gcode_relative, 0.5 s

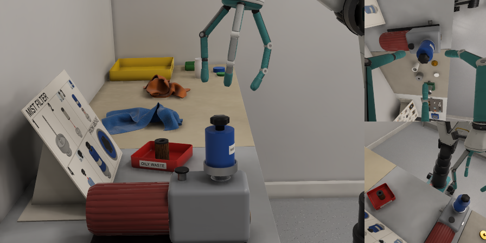R 428 248 332, 19 22 -96, -79 61 -2, 100, tips 0 -56 199, 49 28 199, -49 28 199. Camera 508 1305 577, 1 -96 -30, -100 0 -3

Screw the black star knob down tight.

G91 G1 X-13.7 Y-16.1 Z0.8 A3.5 B-5.5 C3.8 S100.0
